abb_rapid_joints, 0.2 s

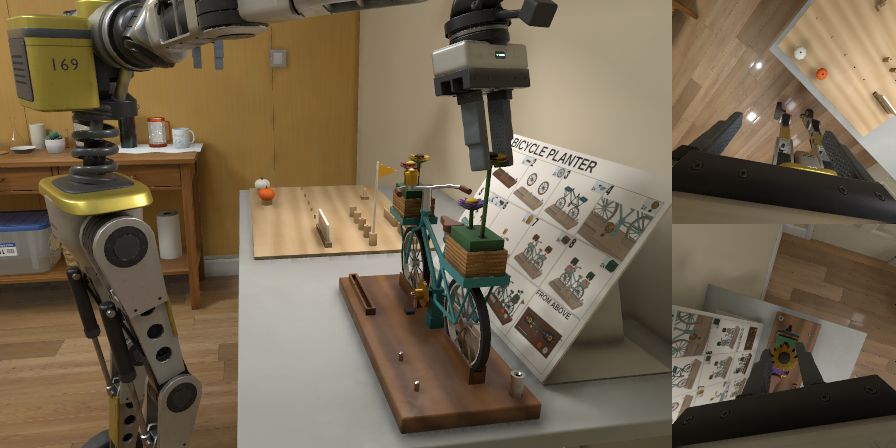R joints 56 100 -54 45 83 -85 37, 175 -812 298, -2 -25 -97, -100 1 2, 33. L joints 122 53 -96 117 116 -98 65, 354 197 381, 0 0 -100, 0 -100 0, 110. Torso joints 485. Base. Camera -334 -1144 404, 62 73 -30, 76 -65 1
T_ROB_R: MoveAbsJ [56.3,100.4,-54.0,45.0,82.5,-85.1,36.8], vmax, fine, tool0;
T_ROB_R: g_MoveTo 32.6;
T_ROB_L: MoveAbsJ [121.9,52.6,-96.5,116.8,115.9,-98.2,65.1], vmax, fine, tool0;
T_ROB_L: g_MoveTo 110.0;
Set_torso [484.7];
Set_base [0.0,0.0,0.0];

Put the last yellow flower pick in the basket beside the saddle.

T_ROB_R: MoveAbsJ [56.4,100.4,-55.5,45.0,83.6,-84.0,37.0], vmax, fine, tool0;
T_ROB_R: g_MoveTo 0.0;
